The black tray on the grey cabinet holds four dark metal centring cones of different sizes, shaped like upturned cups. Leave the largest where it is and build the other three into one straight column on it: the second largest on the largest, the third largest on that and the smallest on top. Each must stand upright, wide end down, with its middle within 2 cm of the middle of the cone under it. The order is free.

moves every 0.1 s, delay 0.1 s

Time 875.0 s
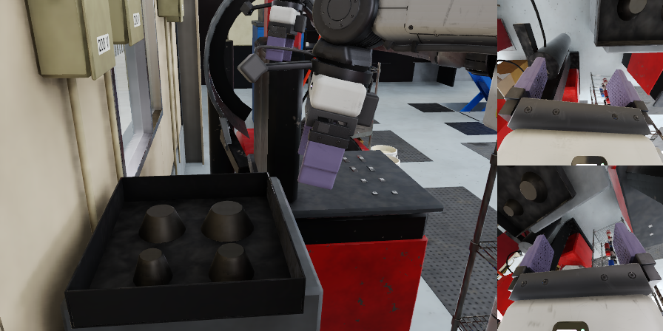C522 R519532498486599492527512596094e572521559 L521548366480598497511505599094e596502318

hold
R500496500 L500500500501494500500
R500491500e500491499 L500500500503484500500
R500484500e501484499 L500500500505477501500
R500479500e502480499 L500500500505475501500
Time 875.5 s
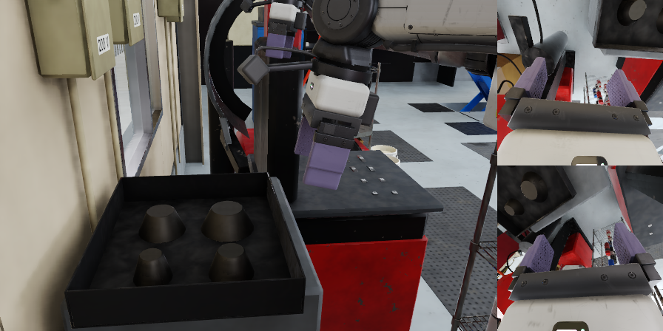C522 R519530498486599492527511596094e572520559 L521548366481598497497502600094e595502318

R500479500e502479498 L500500500505475501500
R500482500e502482498 L500500500505475501500
R500489500e502488499 L500500500504481501500
L500500500502491500500
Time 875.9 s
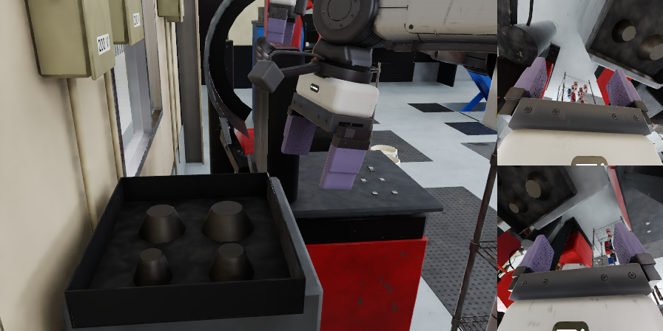C522 R519522498486599492527511596094e572512559 L521548366480598497462495592094e596502318

R500499500
hold
L500500500500500500500
B502500495
B509500482
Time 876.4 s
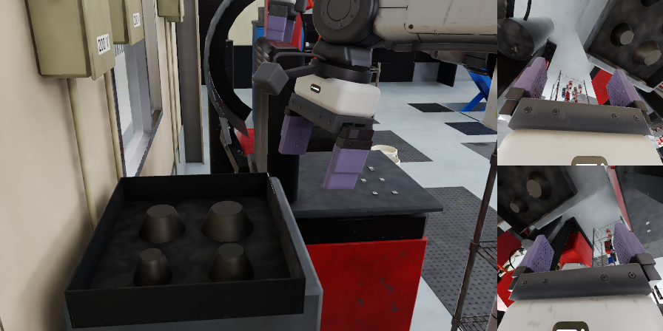C522 R519522498486599492527511596094e573510559 L521548367480598497458494591094e595502318

B518500464
B526500448
B531502436
L500500500 B533503431
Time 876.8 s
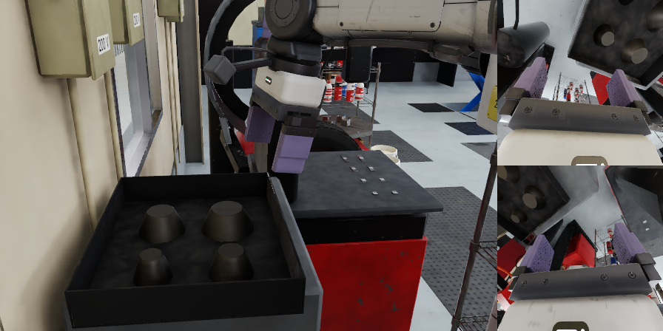C522 R518522516485599494539511591094e580510569 L503548385480598500471494596094e570502327

B532504431
B529505437
B523506448
B516505464
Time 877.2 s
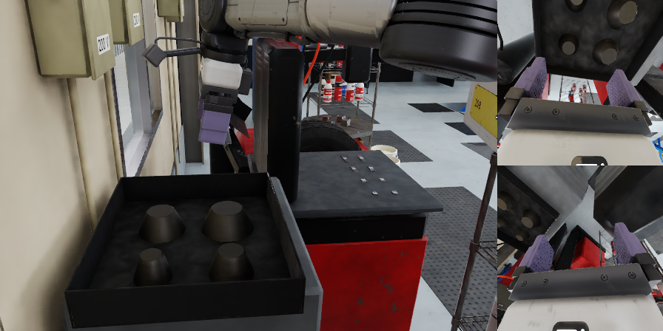C522 R520522536484599497554512583094e589510577 L484548409480598503487494599094e544502339

B508502483
hold
hold
hold
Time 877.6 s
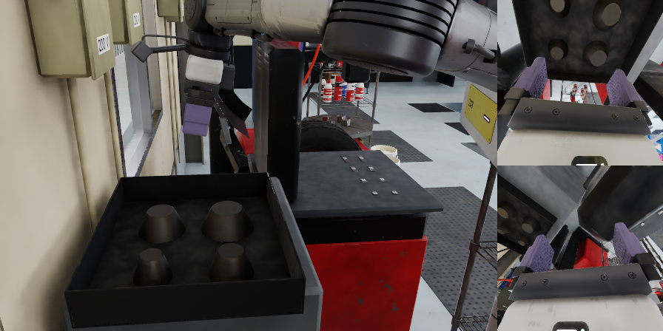C522 R522522541484599497558512581094e593510580 L479548416481598504492494599094e532502346

hold
hold
hold
L496512506502500499500
L492526513504501497500
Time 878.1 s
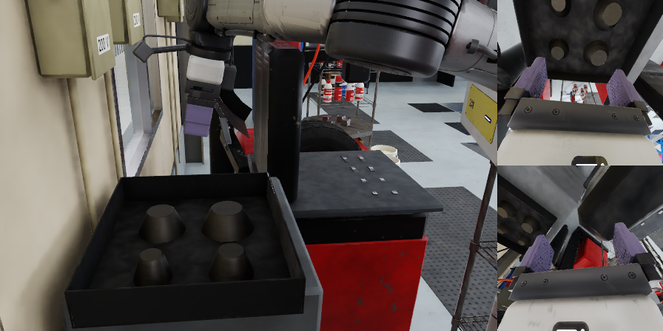C522 R522522541484599497558511581094e593510579 L479548416480598504492494599094e532502346

L488540519507501496500
L486545522508501496500
L483549522508501496500
L480550522509501495500
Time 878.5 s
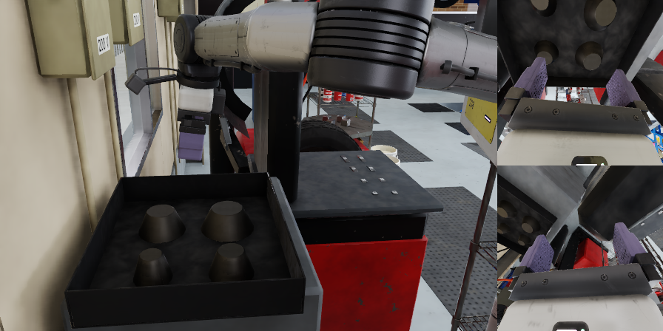C522 R522522541484599497558511581094e593510579 L475562423485598512492486599094e528510350

L477549520509501495500
L474548517509501496500
L472544514508501496500
L472540510508501496500
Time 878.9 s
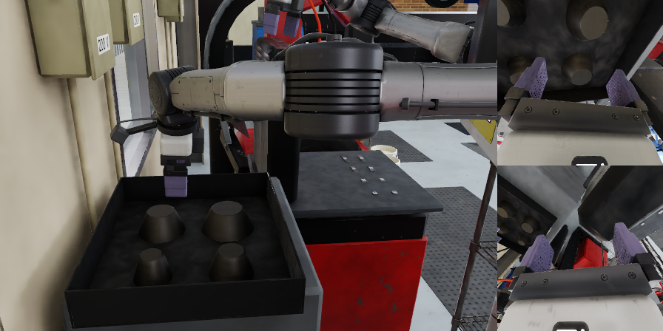C522 R522522541484599497558511581094e593510579 L466582431493597524492475597094e523524360

L476531507506501498500
L482523504503501499500
L489512502501500500500
hold
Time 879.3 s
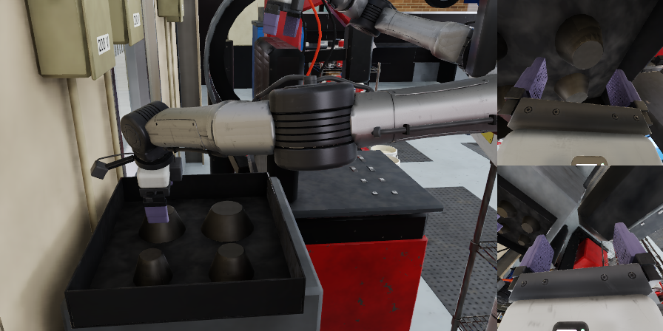C522 R522522541484599497558511581094e593510579 L457595434498595532493468594094e521535370

L499500500
hold
L500501501
L499509503
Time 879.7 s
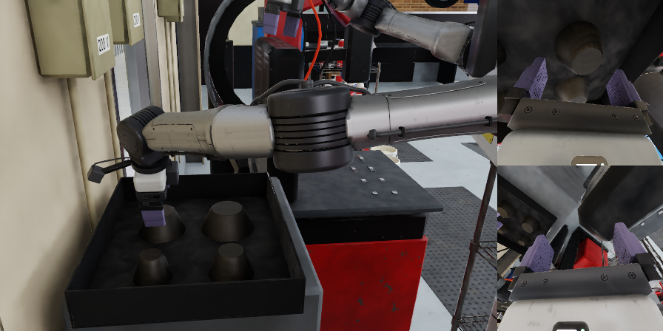C522 R522522541484599497558511581094e593510579 L455596435497595532492468594094e521536372

L499518505
L499523507
L499523508
L499520507
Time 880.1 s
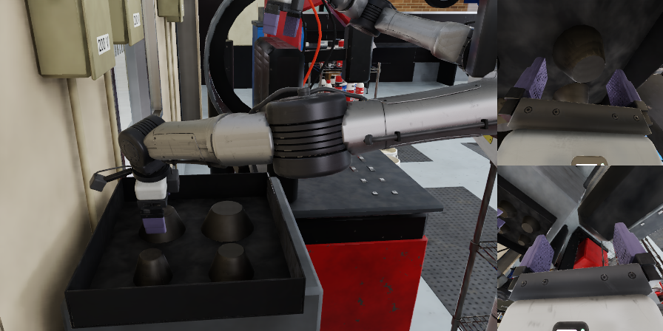C522 R522522541484599497558511581094e593510579 L455603437497595532492468594094e521541376

L500515505
hold
L500502501
hold
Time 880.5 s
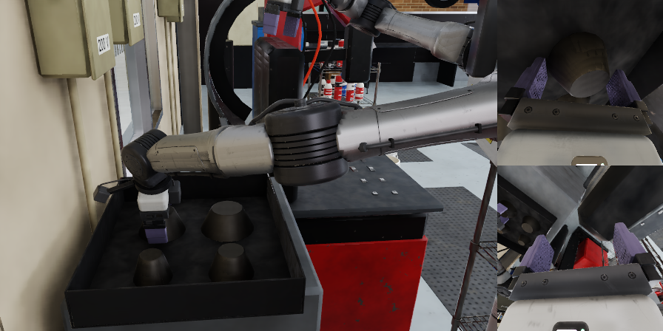C522 R522522541484599497558511581094e593510579 L455609439497595532492468594094e521543378

L500500500500500500489
hold
hold
hold
hold
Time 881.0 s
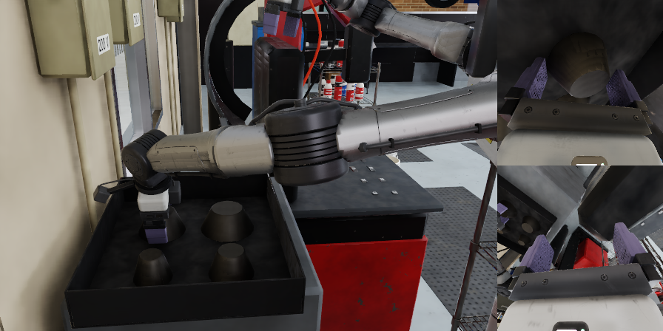C522 R522522541484599497558511581094e593510579 L455609439497595532492468594086e521543378

hold
L500502499500500500490
L500504499500500500490
L501508499503500500490
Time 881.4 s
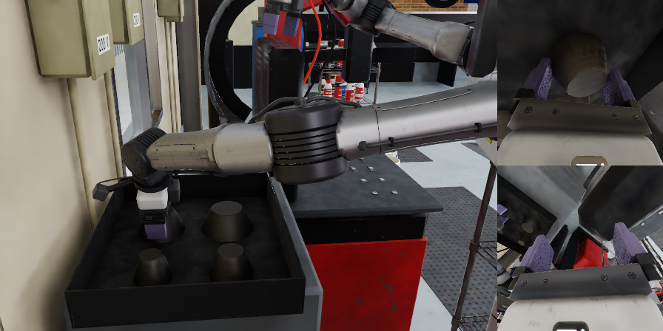C522 R522521541484599497558512581094e593510579 L454607439497595532492468594079e521543378

L503508498508500500500
L504505501514500501500
L505503506518500501500
L505503514520501501500
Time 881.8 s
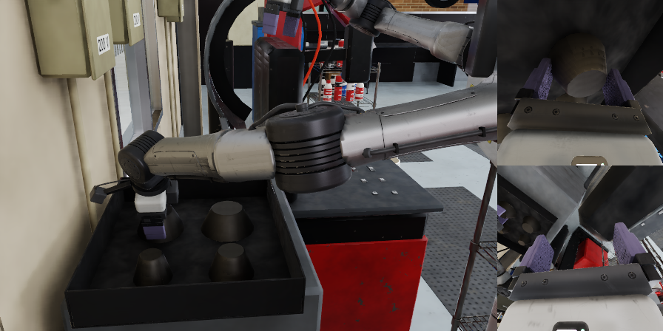C522 R521522541484599497558512581094e593510579 L454606438496591542493458590079e521544375

L506502523522501501500
L506503526522500502500
L506503526522500502500
L506503528522500502500
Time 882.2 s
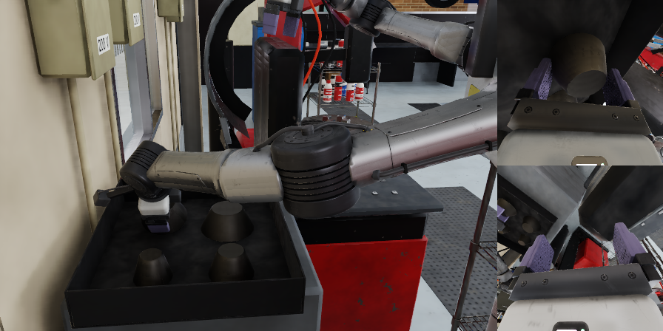C522 R522522541484599497558512581094e593510579 L455604445494577564494436577079e523550370

L507504531522500501500
L507504532522500501500
L507505532521500502500
L506506530516500502500
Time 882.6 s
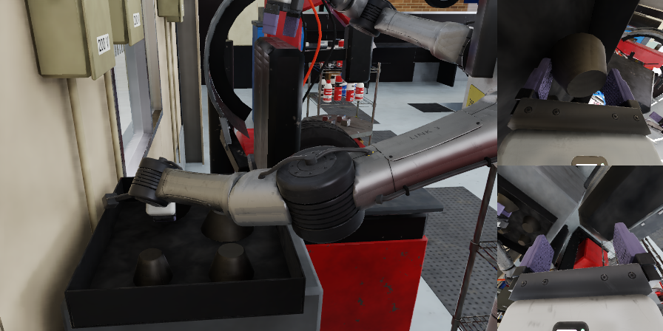C522 R522522541484599497558512581094e593510579 L456602456493555583495417555079e526559372

L504507526509500501500
L502508520
L502508515
L503506511500500499515
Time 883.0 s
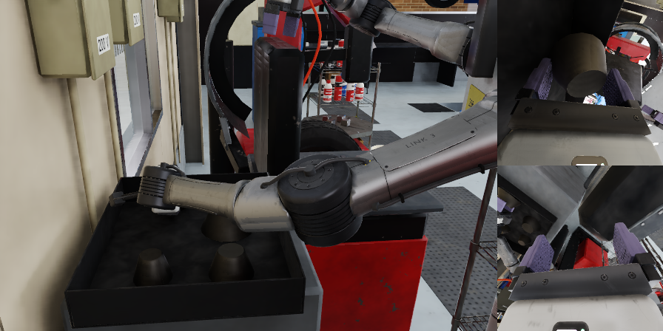C522 R522522541484599497558512581094e593510579 L456602464492546589497411545079e527564378

L504503508
L505502506
L504500506500501500500
L502498505
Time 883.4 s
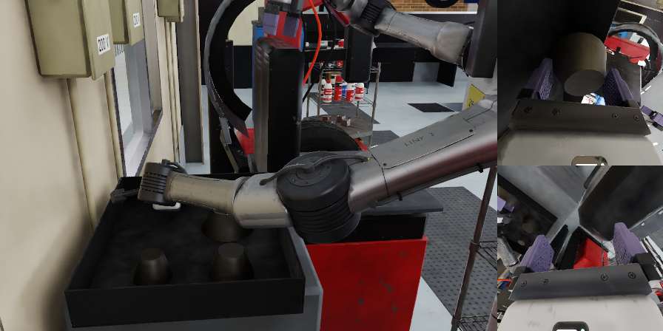C522 R522522541484599497558511581094e593510579 L457602466493546589496411546082e526564379

hold
hold
hold
hold
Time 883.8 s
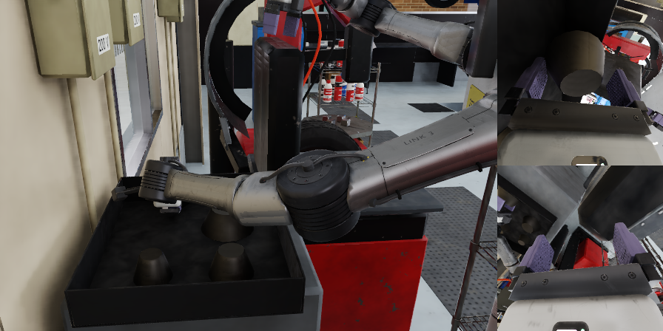C522 R522522541484599497558511581094e593510579 L457601467493546589496411546094e526563380

hold
hold
L500501502493500500500
L500501503486500499500
L499499504483500499500e490472507
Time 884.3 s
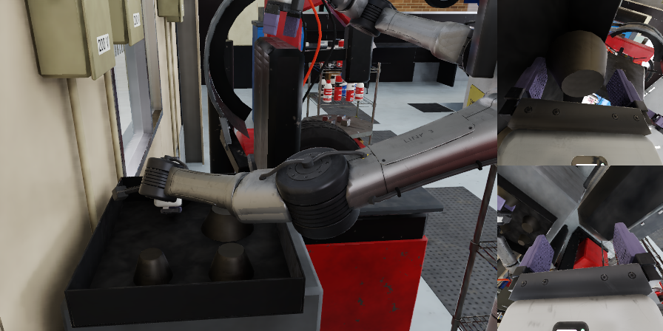C522 R522522541484599497558511581094e593510579 L457601467493554584496416553094e525560381

L500500504483500499500
L500500504482500499500
L500500503482499499500
L499500502482499499500
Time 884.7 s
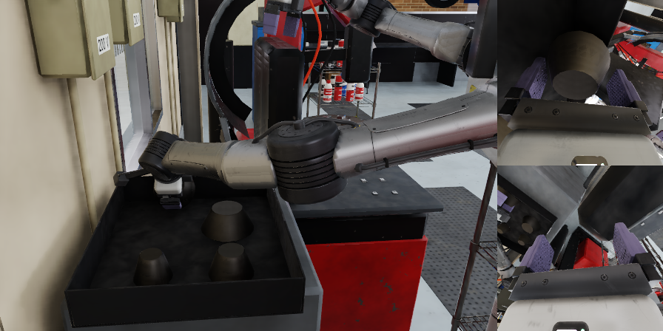C522 R522522541484599497558511581094e593511579 L457601469494573568495431573094e521549386

L500501502483500499500
L500502504484500500500
L499504506487500500500
L499507506492500500500
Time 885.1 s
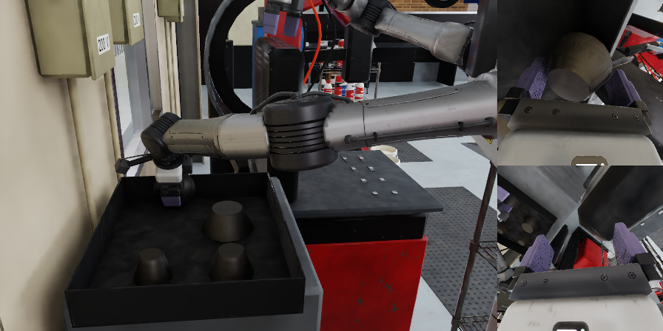C522 R522522541484599497558511581094e593511579 L457601470493585552494447585094e520544392

L500509506
L501507504
hold
hold
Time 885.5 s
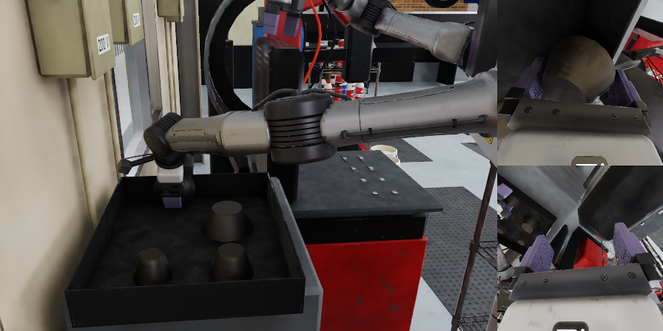C522 R522522541484599497558511581094e593511579 L457604472494587548494451587094e521544399

L499500500500500500484
hold
L500500500
hold
hold
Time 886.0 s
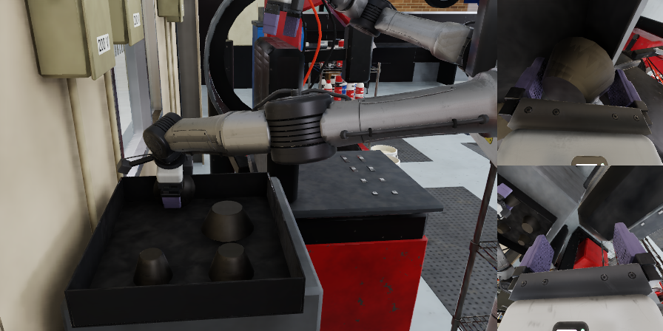C522 R522522541484599497558511581094e593511579 L457604472494587548494451587092e521544399

hold
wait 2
L501488498500501500500
L502478495498503501500
L502474492495507503500
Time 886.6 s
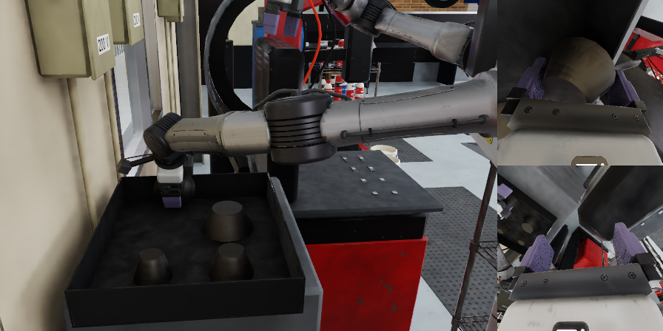C522 R522522541484599497558511581094e593511579 L457604472494587548495452587092e521544398

L505478490491512505500
L509483490489515506500
L511486488488516506500
L513490488488516506500
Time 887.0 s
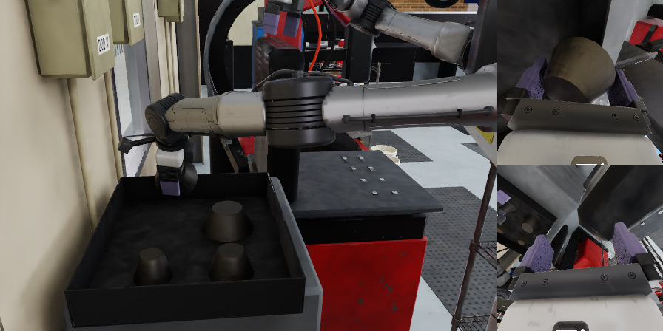C522 R522522541484599497558511581094e593511579 L460595468495592539511461592092e520536394

L515492488488516506500
L516495487489516506500
L516497487489515506500
L516498487488515506500
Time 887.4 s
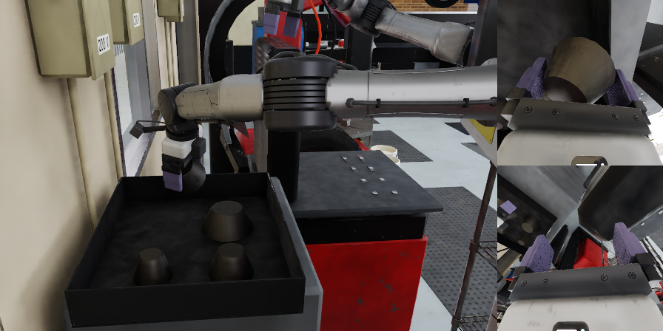C522 R522522541484599497558512581094e593511579 L466592463494597525535479591092e519529389

L516498489488516506500
L515498489488516506500
L515498488489515506500
L516498487488515506500
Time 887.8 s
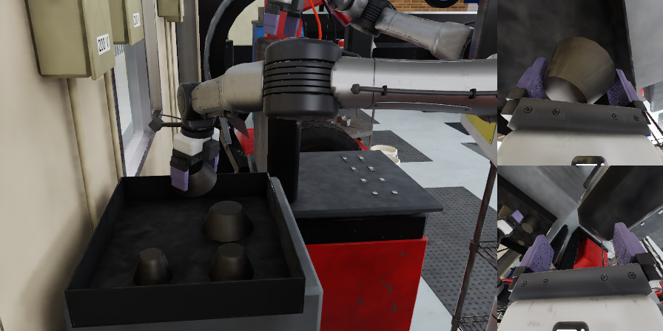C522 R522522541484599497558511581094e593511579 L472592458488599511556498583092e519524386

L516498488488516506500
L515498489488516506500
L515498489489515506500e502483497
L515499488489515507500
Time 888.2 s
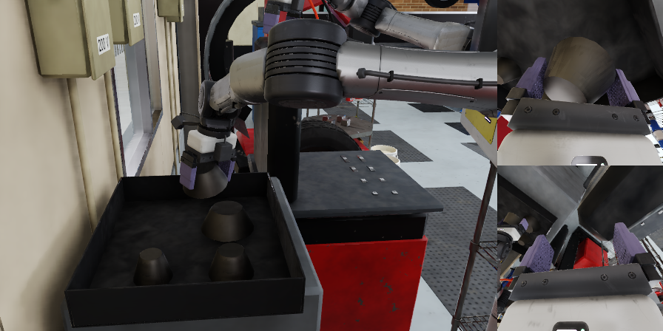C522 R522522541484599497558511581094e593510579 L479592452479598496574518565092e520517383

L515499489489515507500
L515502489488515506500
L515504489489514505500
L515509490493509503500
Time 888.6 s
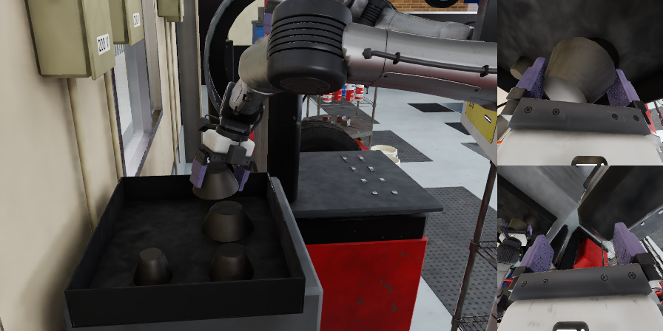C522 R522522541484599497558511581094e593510579 L485592448469594488582533547092e520513383

L514511491
L509508495
L503502498
hold
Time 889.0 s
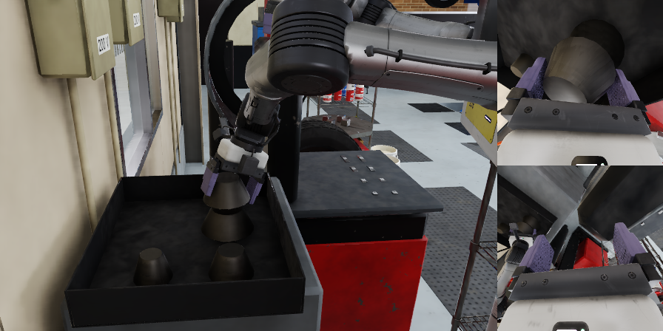C522 R522522541484599497558511581094e593510579 L490596444466593485585538538092e520513381

hold
L500505500
L500511501
L501513501
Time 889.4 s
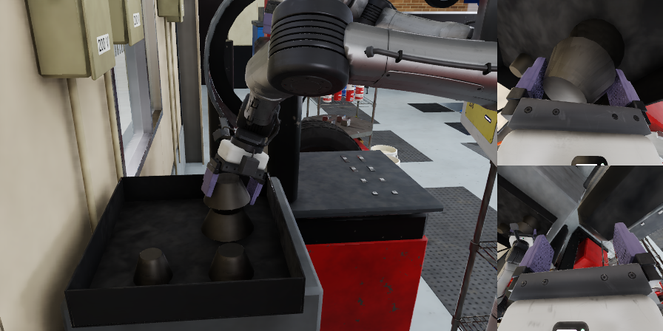C522 R522522541484599497558511581094e593510579 L490597444466593485585537538092e520514381

L500511500500501501514
hold
hold
hold
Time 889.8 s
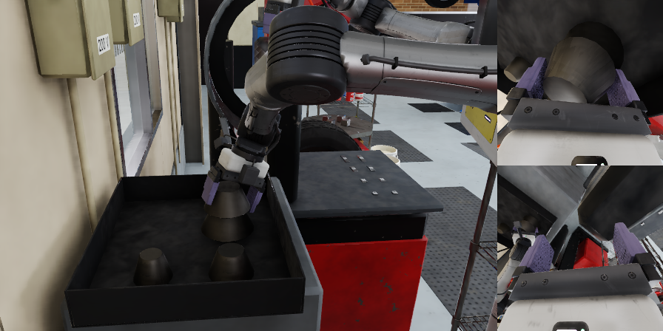C522 R522522541484599497558511581094e593510579 L490601444465592485584538537092e520516382

L500501500
hold
hold
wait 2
L503493501
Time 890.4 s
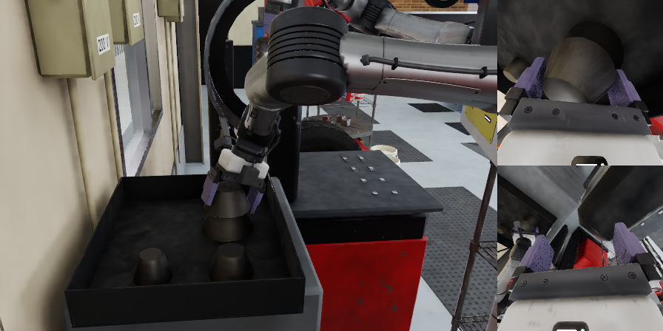C522 R522522541484599497558511581094e593510579 L490602444465592485585538537094e520517382

L506486503
L507476504
L507470502500500499500e504478496
L504465495501502495500
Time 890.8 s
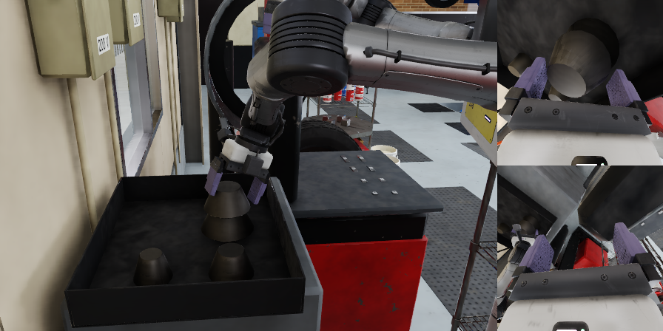C522 R522522541484599497558511581094e593510579 L492595445465593485585538537094e520513382

L500466487502504490500
L495479474503506486500
L492492465504508484500
L492501459504508483500
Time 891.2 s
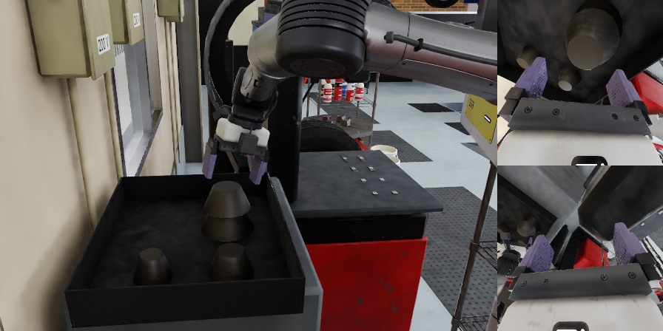C522 R522522541484599497558512581094e593510579 L491584436481598491593521531094e523508368

L492501459505508483500
L491501460505508483500
L491501459504508483497
L492502459504508483500
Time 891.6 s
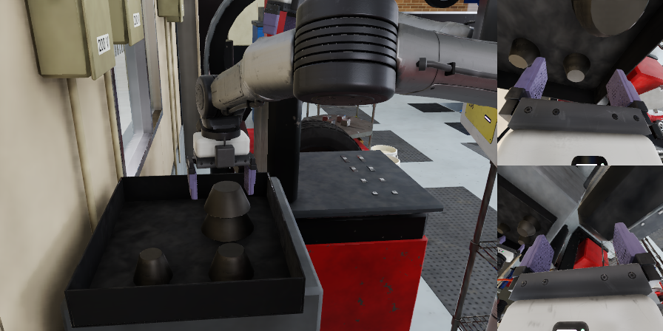C522 R522522541484599497558512581094e593510579 L488584421502600498598499522094e526512356

L493503460504508484496
L497512465504508484500e503514489
L501521472504507485500e502516493
L505526483502504490500e500516497
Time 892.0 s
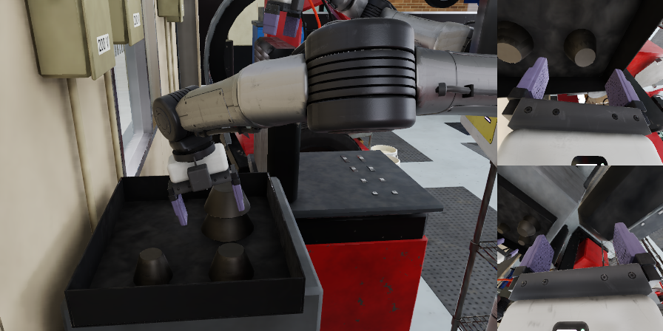C522 R522522541484599497558512581094e593511579 L486589405528596502596472509090e528519348

L506523493e500512498
L505514500e500504500
Le500501500
hold
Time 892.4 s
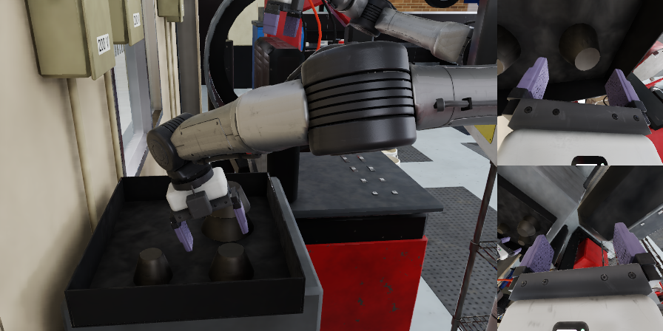C522 R522522541484599497558511581094e593510579 L488595403531595502595469508090e528522348

hold
L504510501500500500494
L508519503500500500490
L511525503
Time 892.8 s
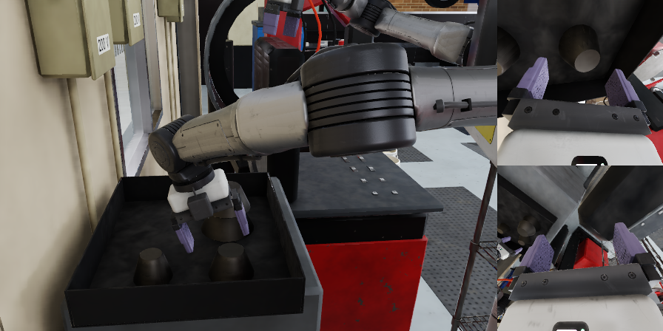C522 R522522541484599497558511581094e593511579 L490599404531595502595469508090e528524348

L509525503
L507521501
L505516501
L503509501
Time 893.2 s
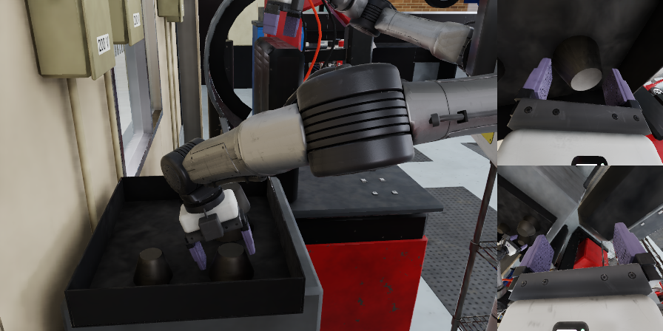C522 R522522541484599497558511581094e593510579 L493607404531595502595469508080e528528348

hold
hold
L500499500500500500488
hold
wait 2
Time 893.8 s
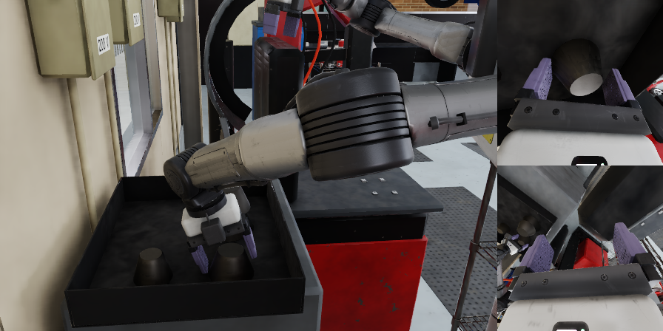C522 R522522541484599497558511581094e593510579 L493608405531595502595469508080e528529348

hold
hold
L500501499500500500490
L500502500500500500490
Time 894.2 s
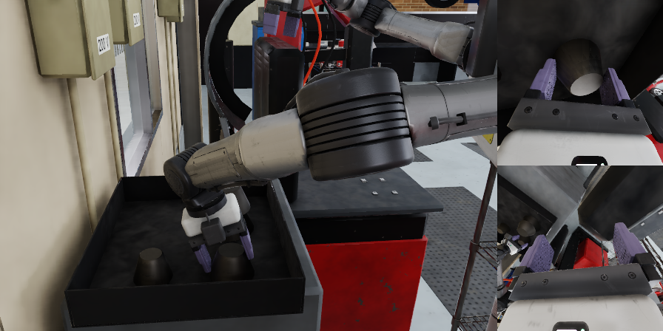C522 R522522541484599497558512581094e593510579 L493608405530595502595470508067e528528348

L500504499500500499487
L499503499501500494500
L499501499501500489500
L502500500501500484500
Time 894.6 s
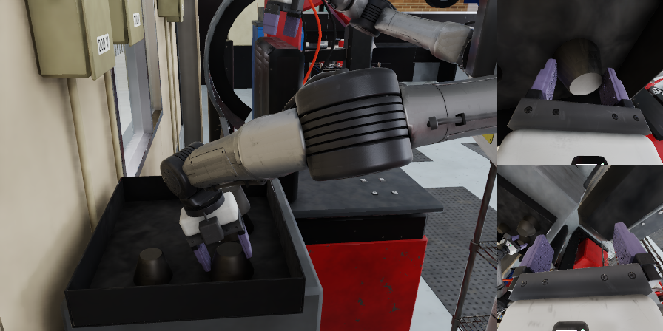C522 R522522541484599497558512581094e593510579 L492607404534594503594466508066e527529348

L507500500501500481500
L512500501502501479500
L515500501502501478500
L518500501502500478500
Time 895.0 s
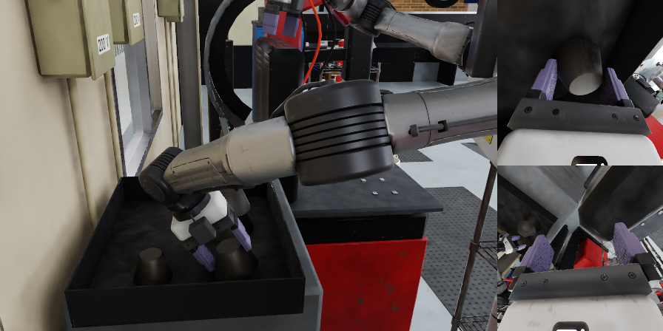C522 R522522541484599497558512581094e593511579 L494605405555583504583445506066e525532353

L519501501502500478500
L520501501502500478500
L521502502502500478500e498514512
L522503502502500479500e499514510
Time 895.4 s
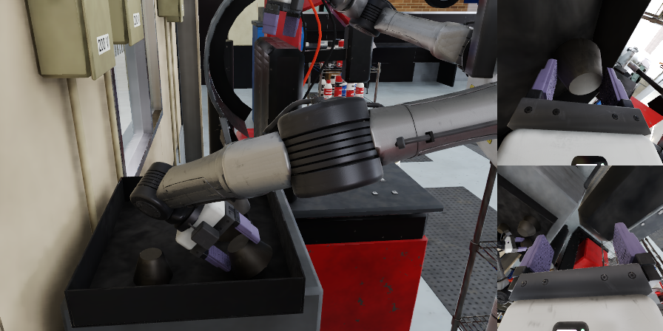C522 R522522541484599497558512581094e593510579 L500603405577564506564423505066e524538358

L522503502501500480500
L519504501501500487500
L516505501500500494519
L511503500
